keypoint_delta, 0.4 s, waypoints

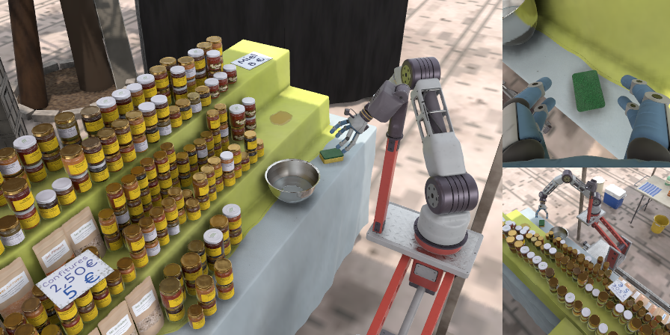R 347 1215 1791, -68 74 -6, -8 0 100, 104, tips 18 -59 147, 18 60 147, -18 60 147, -18 -60 147. Base. Camera 1313, -2 60 80, 100 3 0

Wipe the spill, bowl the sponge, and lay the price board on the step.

R480537499498500516502500485t500502500i500496500m500496500r500504500 B500500500
